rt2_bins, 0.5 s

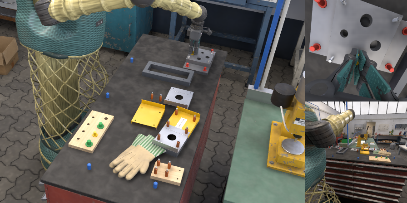R 659 264 65, 1 0 -100, 21 -98 1, 4. Base. Camera 1363 -1544 1214, -36 69 -62, 86 50 7

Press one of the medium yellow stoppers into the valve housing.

0 129 128 128 128 128 128 178 128 128 128
